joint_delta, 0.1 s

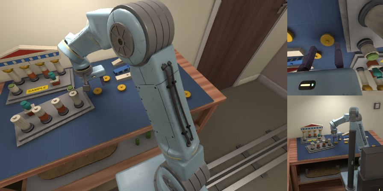R joints -15 24 12 98 -25 69 1, 509 205 59, 0 0 -100, -17 99 0, 51. Torso joints 380. Base. Camera 12 154 505, 61 -25 -75, -39 -92 0

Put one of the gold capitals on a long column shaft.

R499500500501500498502500
